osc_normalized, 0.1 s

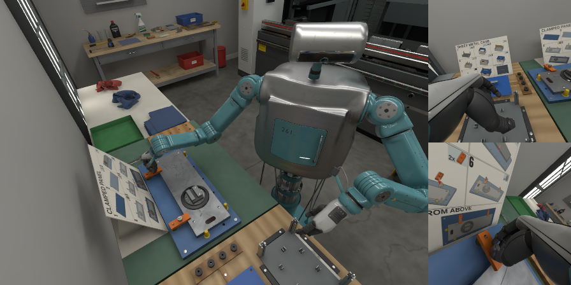R 411 -595 49, 1 2 -100, -10 -99 -2, 8, tips 13 34 124, 25 58 126, 6 56 124. L 441 114 173, -10 -49 -87, -98 19 1, 37, tips 15 -11 124, 15 -82 126, 6 -44 74. Base. Camera 868 83 828, -64 -42 -65, -50 86 -7

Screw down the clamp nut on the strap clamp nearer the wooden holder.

[0.002, 0.003, -0.002, 0.008, 0.010, -0.342, 1.00, 0.000, 0.000, 0.000, 0.000, 0.000, 0.000, 0.000, 0.000, 0.000, 0.000, 0.000, 0.000, 0.000, 0.000, 0.000, 0.22, 0.000, 0.000, 0.000, 0.000, 0.000, 0.000, 0.000, 0.000, 0.000, 0.000, 0.000, 0.000]
